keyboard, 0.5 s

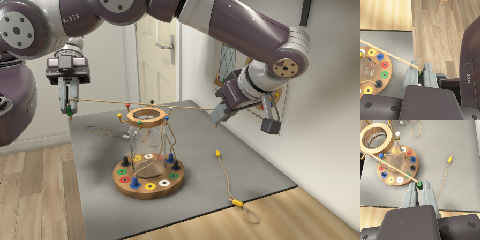R 91 263 597, -36 74 57, 84 -1 55, 12. L -264 265 648, 12 71 -69, -98 -1 -18, 12. Base. Camera 487, 0 42 91, 100 0 0

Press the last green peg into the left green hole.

R> a4 f40 s1 x12 L> a3 f36 w2 e3 x12
